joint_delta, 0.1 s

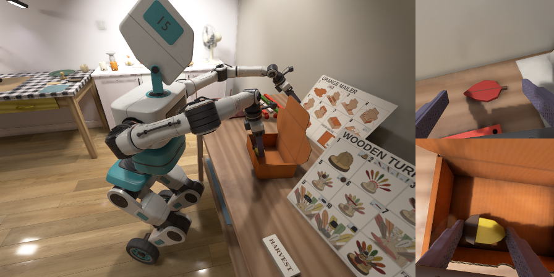R joints 116 2 -106 81 -75 73 -121, 506 62 42, 26 7 -96, 28 -96 0, 73. L joints 106 59 -104 58 -101 53 -155, 688 595 84, 65 26 -71, 37 -93 0, 128. Torso joints 154. Base. Camera 475 -700 585, -22 80 -56, 96 27 0

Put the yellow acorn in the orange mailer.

R486500489509485484511490 L500500500501499500502500 B500500500
